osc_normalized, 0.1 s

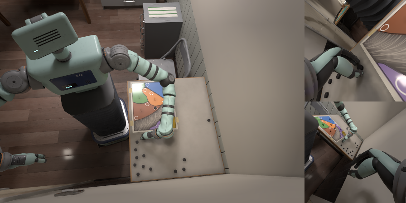R 401 -198 359, 0 1 -100, 27 96 1, 15, tips 13 25 105, 18 53 105, 3 54 105. L 392 281 21, 0 -2 -100, 11 99 -2, 23, tips 12 -21 105, 20 -57 106, 5 -58 106. Base. Camera 572 207 1137, -33 15 -93, 30 95 4

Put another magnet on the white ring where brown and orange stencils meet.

[0.000, 0.000, 0.000, 0.000, 0.000, 0.000, 0.62, 0.000, 0.000, 0.000, 0.000, 0.000, 0.000, 0.000, 0.000, 0.000, 0.001, 0.000, -0.011, 0.000, 0.000, 0.000, 0.65, 0.000, 0.000, 0.000, 0.000, 0.000, 0.000, 0.000, 0.000, 0.000, 0.000, 0.000, 0.000]
